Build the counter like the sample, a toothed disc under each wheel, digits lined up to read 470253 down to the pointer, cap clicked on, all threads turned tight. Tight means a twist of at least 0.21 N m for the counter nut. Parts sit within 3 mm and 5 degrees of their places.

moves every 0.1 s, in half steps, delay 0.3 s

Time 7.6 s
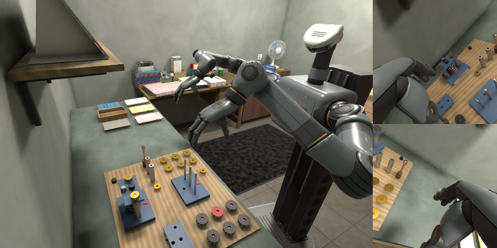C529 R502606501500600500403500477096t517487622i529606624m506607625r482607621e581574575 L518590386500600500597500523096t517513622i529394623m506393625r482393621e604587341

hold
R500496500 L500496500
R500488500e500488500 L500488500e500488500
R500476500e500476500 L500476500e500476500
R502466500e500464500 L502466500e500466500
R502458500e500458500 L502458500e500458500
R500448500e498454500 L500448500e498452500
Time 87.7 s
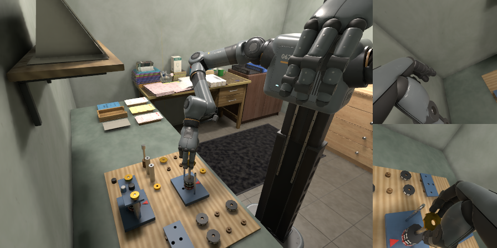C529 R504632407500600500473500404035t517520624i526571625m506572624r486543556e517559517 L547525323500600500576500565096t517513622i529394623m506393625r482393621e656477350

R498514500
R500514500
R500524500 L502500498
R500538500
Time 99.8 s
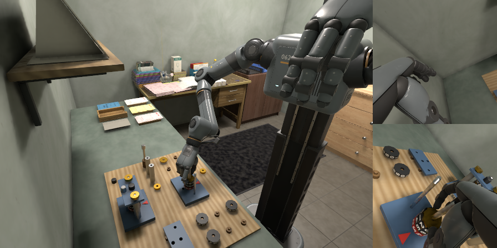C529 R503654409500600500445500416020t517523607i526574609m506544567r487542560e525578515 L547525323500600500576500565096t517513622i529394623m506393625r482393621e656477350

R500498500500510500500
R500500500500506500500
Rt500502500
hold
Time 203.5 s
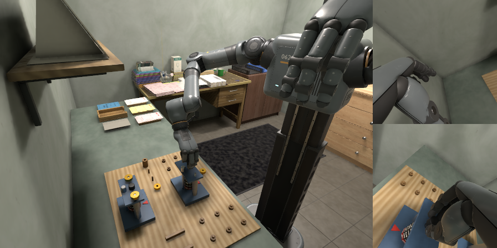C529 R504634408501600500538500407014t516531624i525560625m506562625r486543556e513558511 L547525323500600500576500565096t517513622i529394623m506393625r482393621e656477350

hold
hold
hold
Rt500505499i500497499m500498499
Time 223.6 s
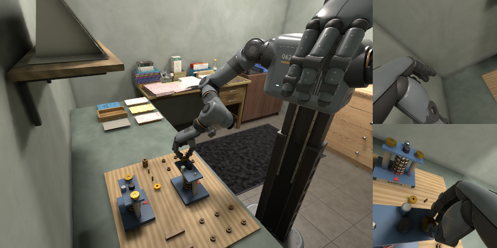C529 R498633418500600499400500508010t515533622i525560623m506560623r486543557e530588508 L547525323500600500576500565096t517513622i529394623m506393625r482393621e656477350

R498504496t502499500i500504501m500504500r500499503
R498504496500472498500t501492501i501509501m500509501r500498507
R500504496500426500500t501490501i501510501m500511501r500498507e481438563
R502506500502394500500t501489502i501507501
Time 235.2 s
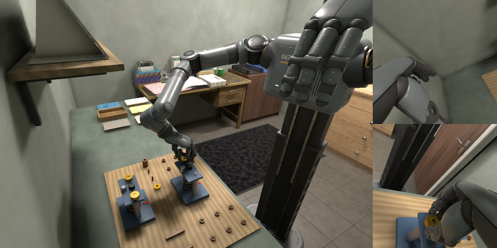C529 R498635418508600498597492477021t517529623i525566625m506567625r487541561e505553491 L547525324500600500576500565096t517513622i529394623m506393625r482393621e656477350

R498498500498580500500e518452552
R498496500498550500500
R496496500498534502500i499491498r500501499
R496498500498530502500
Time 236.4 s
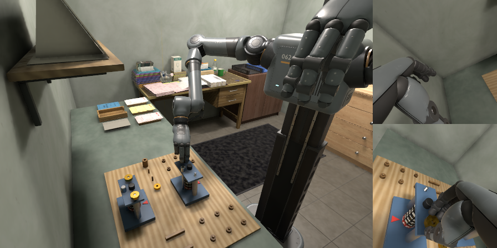C529 R498635418500600492496492400021t517528623i525565625m506566625r486543556e514541519 L547525323500600500576500565096t517513622i529394623m506393625r482393621e656477350

R498496500500560502500e537576519
R498496500498586500500
R496494500498606500500
R496494500500616502500
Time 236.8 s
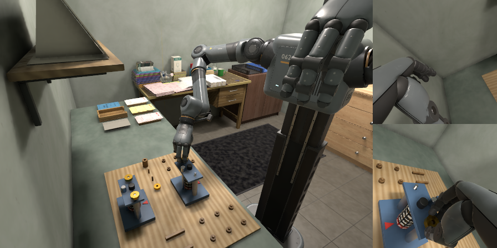C529 R498635418497600493462492408021t517528623i525565625m506566625r486543556e521554526 L547525323500600500576500565096t517513622i529394623m506393625r482393621e656477350

R496494500502616502500e529616412
R496496500502616500500
R498496502502594500500
R500498502502548500500t502517496i500495498m500498499
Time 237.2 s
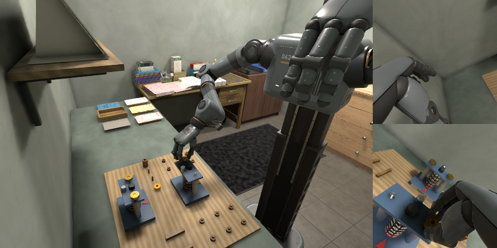C529 R498635418493600496410492457021t517527623i525565625m506565624r486543556e531579521 L547525323500600500576500565096t517513622i529394623m506393625r482393621e656477350

hold
Rt502508498i500501500m500499499r500500501
Rt501503499m500501500r500499502
R496506502502498498500i500502500r500499503
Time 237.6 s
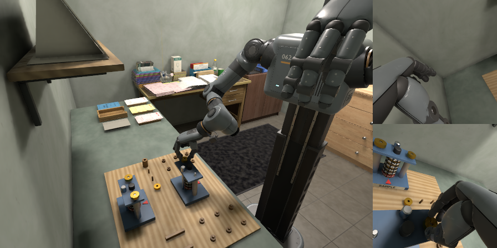C529 R499634417491600501402491520017t516528623i525560624m506563624r486543556e536595503 L547526323500600500576500565096t517513622i529394623m506393625r482393621e656477350

R496504500500498494500t500496501i500504501m500504501r500499505
R496504502501476490500t499493501i501507501m500506501r500498506
R496502502503434488500t500491501i501508501m500506501r500498507e475448568
R500502502503402490500t499491501r500499505
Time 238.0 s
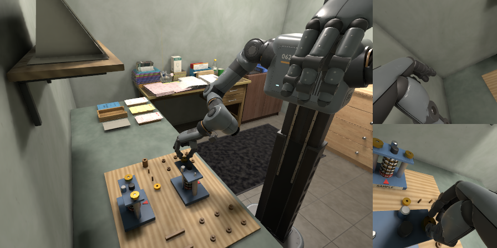C529 R499634418492600501403492521013t518533622i525561624m506563623r487542558e536595502 L547525323500600500576500565096t517513622i529394623m506393625r482393621e656477350

R504502504502390494500t499491501
R504500502500388498500t499494501e468396578
R504500498500388500500t500499500
R504500498500394500500t500502500
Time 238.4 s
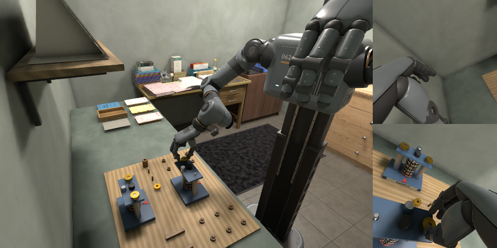C529 R498634418499600500402499481027t517526623i526569625m506570624r487540565e532586514 L547525323500600500576500565096t517513622i529394623m506393625r482393621e656477350

R502500498500404498500
R500500500498412498500
R498500502498422500500
R496500504498430500500
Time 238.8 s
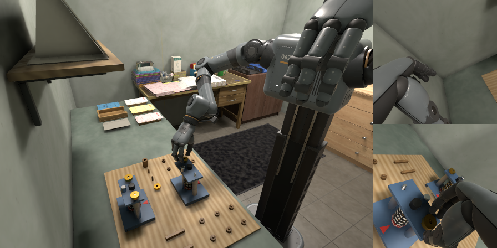C529 R498634418499600501446501416032t517521623i526570625m506570624r487540566e525565525 L547525323500600500576500565096t517513622i529394623m506393625r482393621e656477350

R498500502500432500500
R498498500500428500500
R500498500500420500500
R500498498500412500500
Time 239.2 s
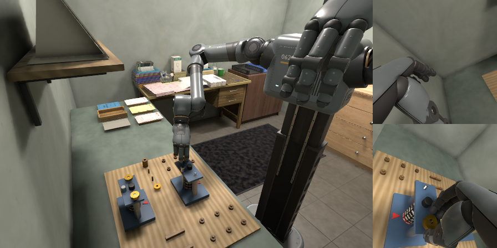C529 R498634418499600501503501400030t517523624i526570625m506570624r487540566e516549521 L547525323500600500576500565096t517513622i529394623m506393625r482393621e656477350

R500498498502402498500
R500500500502396498500
R500500498502392500500
R500500498502392502500e483518408
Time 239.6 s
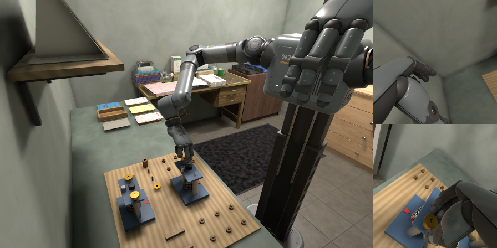C529 R498634418499600500558500419030t517523624i526571625m506570624r487540566e512552512 L547525323500600500576500565096t517513622i529394623m506393625r482393621e656477350

R500500500502392502500
R500500500502392500500
R502502500502392500500e496502425
R500502500502392502500
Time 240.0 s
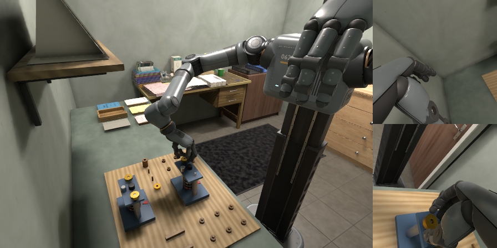C529 R498634418500600499599500484030t517523624i526570625m506570624r487540566e507558494 L546525323500600500576500565096t517513622i529394623m506393625r482393621e656477350

R500504502502392504500e494478449
R502506502502400504500e491466457
R500504502502440502500
hold
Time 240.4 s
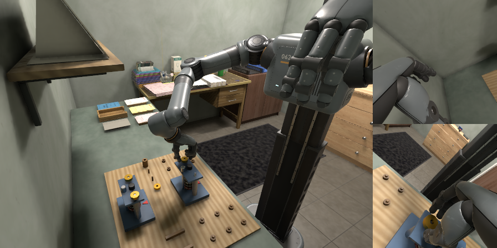C529 R498634417501600499579500561030t517523624i526570625m506570624r487540566e506559478 L547525323500600500576500565096t517513622i529394623m506393625r482393621e656477350

hold
hold
hold
R500500498508500497500t500503500i500496500m500497500e500492474
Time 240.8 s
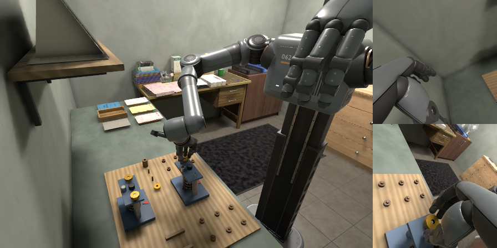C529 R498635418500600500543500590030t517523624i526570625m506570624r487540566e505555473 L547525323500600500576500565096t517513622i529394623m506393625r482393621e656477350

R500498496517500493500t500505500i499494500m500495500e503488458
R498498496512500495500t501500500
R500500498504502498500t500499500i499494500m500495500
R500500502500516500500t500501500i500498500m500499500
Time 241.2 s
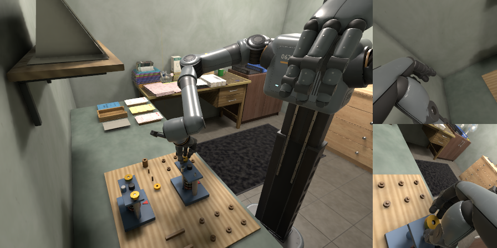C529 R498635418501600502543497590030t517523624i526570625m506570625r487540566e505554471 L547525324500600500576500565096t517513622i529394623m506393625r482393621e656477350

R498500502500536500500t500507499i500496499m500498499r500500499
R498502502500568500500t501513497i500494498m500496498r500500497e497500516
R498500500500598500500t502516496i499493497m500494497
R498500500498612498500r500500497
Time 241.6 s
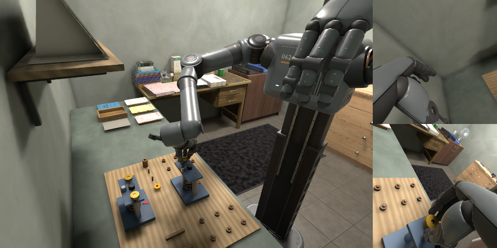C529 R498635418504600508547491588025t517524624i525565625m506565625r487540566e506554468 L547525323500600500576500565096t517513622i529394623m506393625r482393621e656477350

R498498502498616498500i499492498m500492497r500500497
R498498504498616500500t501511497r500500497
R498498502498614500500t501513497r500500497
R498498502498614500500r500500497e512470607
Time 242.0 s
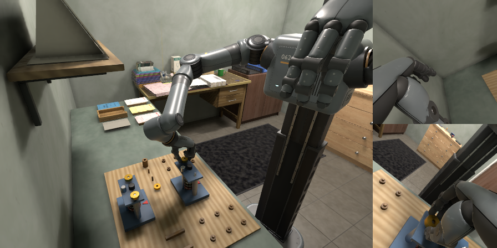C529 R498635418507600504591492540021t517528623i525565624m506566624r487540563e505554475 L547526323500600500576500565096t517513622i529394623m506393625r482393621e656477350

R498498502498614500500
R498498502498612500500r500501498
R498498502498606502500
R498498502498580502500e518450552
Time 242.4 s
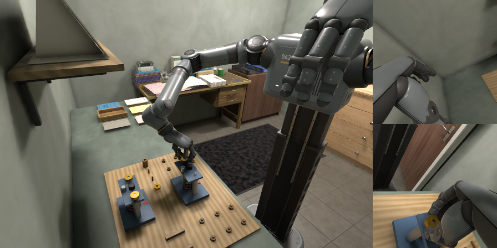C529 R498635418508600497590492457021t517528623i525565625m506566624r487540560e506552497 L547525323500600500576500565096t517513622i529394623m506393625r482393621e656477350

R498496502498550502500i499491497r500501499
R496498500498536502500
R496498502498532502500
R496496502498532502500r500501499
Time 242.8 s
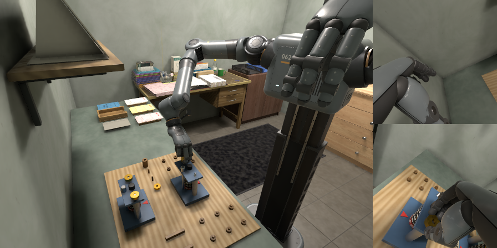C529 R498635418503600493537492407021t517528623i525565625m506566625r487541558e511542513 L547525323500600500576500565096t517513622i529394623m506393625r482393621e656477350

R496496502498532502500
R498496500498530500500
R500496500500534500500
R500496500500542502500
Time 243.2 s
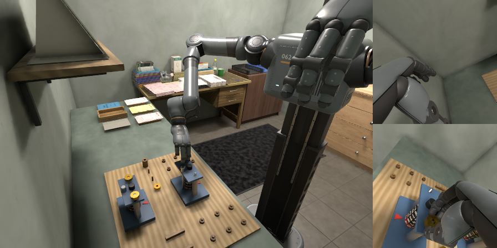C529 R498635418501600492511492401021t517528623i525565625m506565624r487542557e512538516 L547525323500600500576500565096t517513622i529394623m506393625r482393621e656477350

R500496502498546502500
R500494502498548502500
R500496502500552502500
R500496500500574502500e545596513
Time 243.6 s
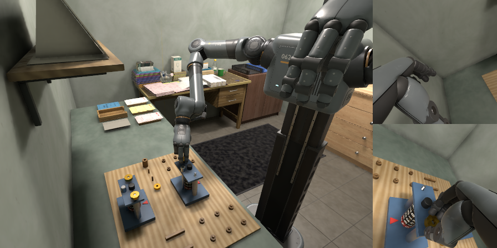C529 R498635418500600492484492402021t517528623i525565625m506565624r486543556e517546522 L546525323500600500576500565096t517513622i529394623m506393625r482393621e656477350

R498494502500600502500
R496494502500614502500
R496496502500616502500e538622425
R498496502500616500500
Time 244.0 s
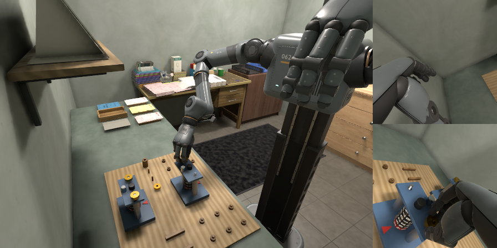C529 R498636418496600493444492418021t517527623i525565625m506565624r486543556e525562527 L547526323500600500576500565096t517513622i529394623m506393625r482393621e656477350

R498498502502610500500t500515496i499494499m500495499
R500500500502572500500e516552417
Rt502516496i500498500m500498500
Rt503511498m500497499
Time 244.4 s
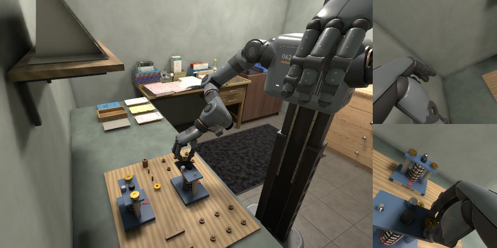C529 R498635418492600498401491489020t517526624i525562624m506562623r486543556e534589513 L547525323500600500576500565096t517513622i529394623m506393625r482393621e656477350

Rt503505499i500501500m500498499r500500502
R496506502502498498500t502505499i500499500r500499503
R496504500502498494500t501502499i500501500m500501500r500499504
R494502500501494490500t500498500i501506501m500506501r500498506
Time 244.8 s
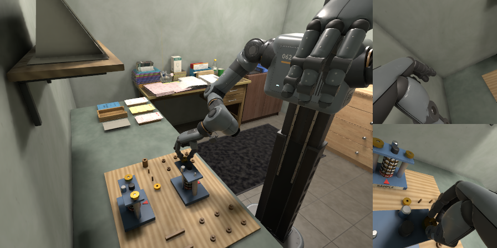C529 R499634418491600501403491521014t516531623i525560624m506562624r486543556e537596502 L547525323500600500576500565096t517513622i529394623m506393625r482393621e656477350

R494502500501458488500t500494501i501510501m500509501r500498507
R496502502501414490500t500493501m500508501r500499506
R500500504500394494500e468416598
R504500504500390498500t500496500i500502500
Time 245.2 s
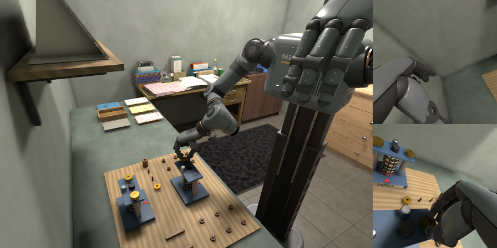C529 R498634418494600501402494520016t517529623i525561624m506562624r487541561e537596502 L547525323500600500576500565096t517513622i529394623m506393625r482393621e656477350

R504500500500388498500
R504500498500388500500t500500499
R504500496500396500500t500501500
R502500498500406498500
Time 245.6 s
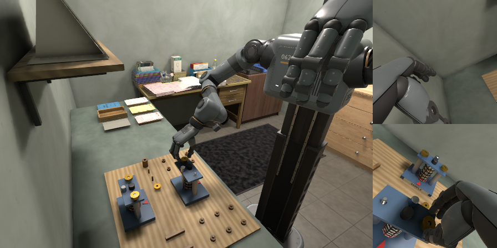C529 R498634418499600500412500453031t517523624i526570625m506570625r487540566e531580520 L547525324500600500576500565096t517513622i529394623m506393625r482393621e656477350

R500498502498414498500
R498498504498424500500
R496500504500430500500
R498500502500428500500
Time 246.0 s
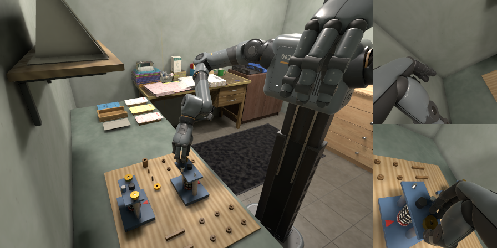C529 R498634418500600502469501405031t517523623i526570625m506570625r487540567e522559525 L547525323500600500576500565096t517513622i529394623m506393625r482393621e656477350

R500498500500420500500
R502498498500414498500
R502498498500406498500
R500498498500398500500
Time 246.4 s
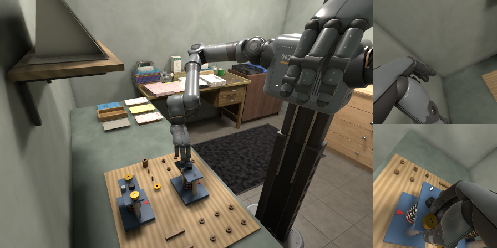C529 R497634418499600501524501403031t517523624i526570625m506570625r487540567e515549518 L547525323500600500576500565096t517513622i529394623m506393625r482393621e656477350

R500500498502392500500
R500500498502390500500e479518404
R500500500502392500500
R500500500502392500500
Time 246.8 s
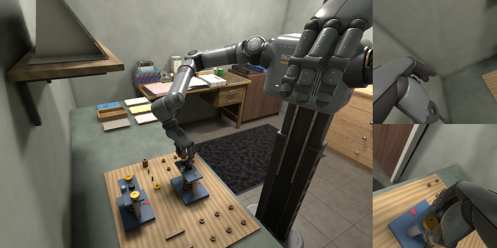C529 R498634418499600500581500441031t517523624i526570625m506570625r487540567e510556505 L547525323500600500576500565096t517513622i529394623m506393625r482393621e656477350

R502500500502392502500
R502500500502392502500
R500504500502390502500e494480443
R500508500502394502500e490456451
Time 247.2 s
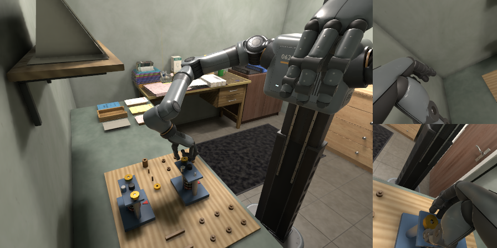C529 R498634418500600499598500518031t517523624i526570625m506570625r487540567e507560486 L547526323500600500576500565096t517513622i529394623m506393625r482393621e656477350

R500504502502428500500e492462471
R502502502502472500500
hold
hold
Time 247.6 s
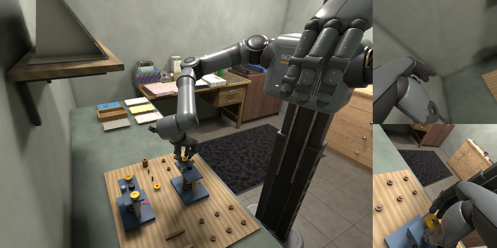C529 R498635417500600500555500584031t517523624i526570625m506570625r487540567e506556474 L547525323500600500576500565096t517513622i529394623m506393625r482393621e656477350

hold
R500500500500500500500
R500500498502500498500t500505500i500495500m500495500e499492490
R500498498510500495500i499494500e500488472
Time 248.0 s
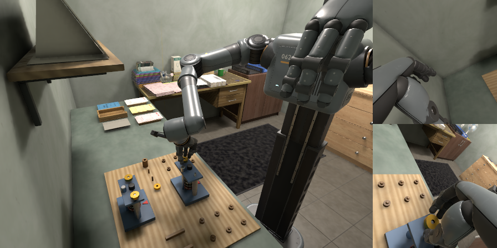C529 R498635418500600500544500590031t517523624i526570625m506570625r487540567e505554473 L547525323500600500576500565096t517513622i529394623m506393625r482393621e656477350

R498496498515500493500t500505500m500494500
Rt500500499i499494500m500494500e502494476
R500500500502506498500t500502499i500498499m500499499
R500500500500520500500t500508498i500495498m500497498r500500499
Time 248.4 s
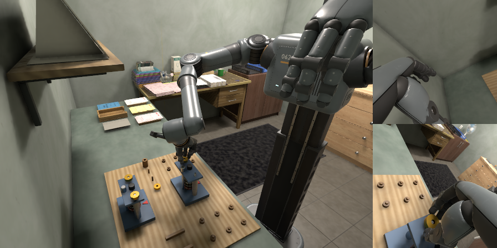C529 R498635418502600504544496590025t517525624i525567625m506567625r487540567e505553470 L547525323500600500576500565096t517513622i529394623m506393625r482393621e656477350

R500500500500544500500t501514497i500494498m500495497r500500497
R498500502500578500500t502517496i499493498m500494497
R498500502500604500500m500494498r500500497e495502546
R498500502500614500500t502515497i499492498r500500497
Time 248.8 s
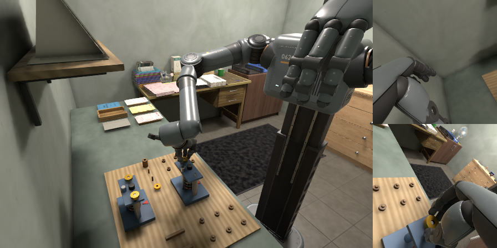C529 R498635418504600507549491586023t516525623i525565625m506565625r487540566e506553467 L547525323500600500576500565096t517513622i529394623m506393625r482393621e656477350

R498500504498616500500r500500497
R500498504498614500500r500500497
R500500504498614498500
R500500502498616498500t503514496m500493497r500501497e516472610
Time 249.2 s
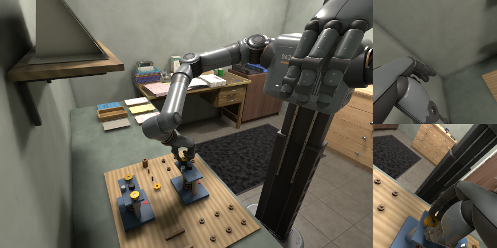C529 R498635417508600504594492534021t516527623i525565625m506565624r487540563e505553476 L547526323500600500576500565096t517513622i529394623m506393625r482393621e656477350

R500498502498614500500
R500498502498610500500
R500498502498600500500r500501498e523448570
R500498502498570502500
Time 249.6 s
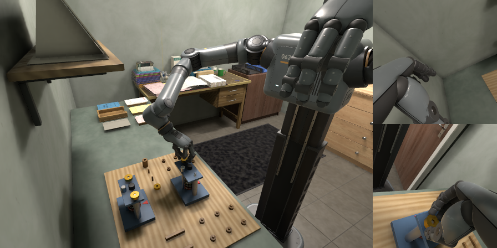C529 R498635418508600497587492451021t516527624i525565625m506565625r487541559e507550498 L547525323500600500576500565096t517513622i529394623m506393625r482393621e656477350

R500498502498544502500
R500498500498532500500
R500498500500530500500
R500498502500530502500
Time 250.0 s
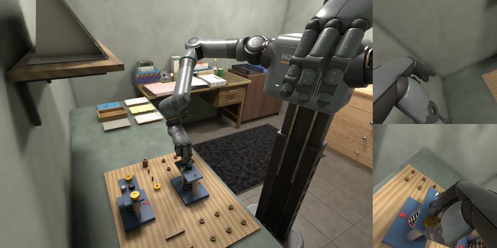C529 R498635418503600493534492406021t517528623i525566625m506565624r487542557e511541513 L547525323500600500576500565096t517513622i529394623m506393625r482393621e656477350

R500498500498530502500
R502498500498530500500
R502498500500534498500
R502498500500542500500
